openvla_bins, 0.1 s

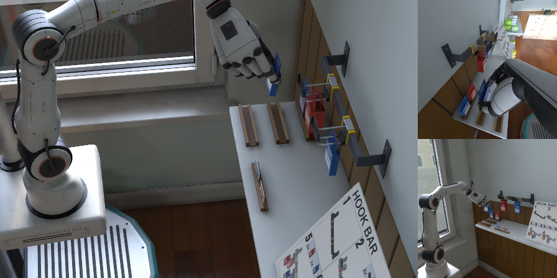R 161 -175 1662, 59 51 63, 11 72 -69, 29, tips 21 31 176, 22 101 178, 9 62 90, -14 58 81, -31 59 73. Base. Camera 2085, -1 -69 -72

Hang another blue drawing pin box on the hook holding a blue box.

129 140 115 130 130 126 26 128 128 128 128 128 128 128 129 128 128 129 127 128 128 128 128 128 128
